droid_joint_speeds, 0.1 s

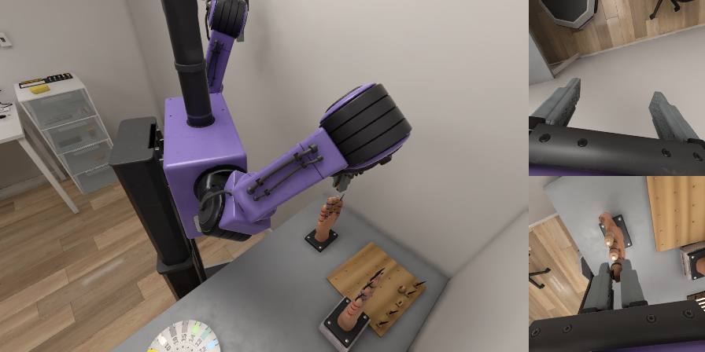R joints 144 20 41 112 116 69 23, 437 -96 284, 0 0 -100, 23 -97 0, 16. L joints 161 -17 -82 91 68 -128 -31, 249 500 598, 0 0 -100, 0 100 0, 94. Torso joints 784. Base. Camera 45 -566 816, 22 72 -66, 96 -28 1

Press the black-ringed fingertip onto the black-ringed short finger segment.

[-0.09, -0.02, 0.01, 0.05, -0.06, -0.09, -0.10, 1.00, 0.00, 0.00, 0.00, 0.01, 0.00, 0.00, 0.00, 0.00, 0.000, 0.000, 0.000, 0.00]
